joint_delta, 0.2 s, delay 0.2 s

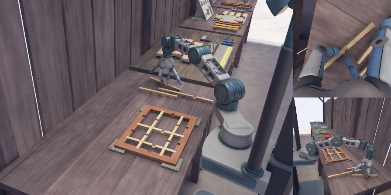R joints 53 -26 60 40 0 80 -107, 637 -372 54, 0 0 -100, 16 99 0, 31, tips 0 -25 157, 124 0 138, 0 25 157, -124 0 138. Torso joints 535. Base. Camera -117 1122 876, 44 -74 -50, -85 -53 4

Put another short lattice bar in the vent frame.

R501497503504500493501498t500502500i499500501m500498500r501500500 B500500500
